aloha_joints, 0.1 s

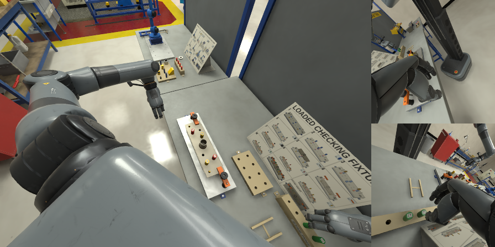R joints 24 98 -58 110 132 -58 -108, 337 -383 132, -1 1 -100, -24 97 1, 33, tips 17 22 123, 26 71 125, 6 71 124, -13 40 66. L joints 16 79 -32 92 114 -87 -114, 401 429 144, 0 1 -100, 50 87 1, 42, tips 17 -17 124, 26 -76 125, 6 -76 124, -13 -40 66. Torso joints 837. Base. Camera 109 39 729, 46 31 -83, 56 -83 0
[0.275, 1.379, -0.556, 1.601, 1.986, -1.524, -1.982, 0.44, 0.017, -0.017, 0.124, 0.026, -0.076, 0.125, 0.006, -0.076, 0.124, -0.013, -0.040, 0.066, 0.427, 1.719, -1.020, 1.928, 2.306, -1.014, -1.882, 0.34, 0.017, 0.022, 0.123, 0.026, 0.071, 0.125, 0.006, 0.071, 0.124, -0.013, 0.040, 0.066, 0.837, 0.000, 0.000, 0.000]

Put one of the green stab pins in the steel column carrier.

[0.275, 1.379, -0.556, 1.600, 1.986, -1.524, -1.983, 0.44, 0.018, -0.017, 0.124, 0.026, -0.077, 0.125, 0.006, -0.076, 0.124, -0.013, -0.040, 0.066, 0.419, 1.695, -1.027, 1.895, 2.286, -1.013, -1.892, 0.34, 0.017, 0.022, 0.124, 0.026, 0.071, 0.125, 0.006, 0.071, 0.124, -0.013, 0.040, 0.067, 0.837, 0.000, 0.000, 0.000]
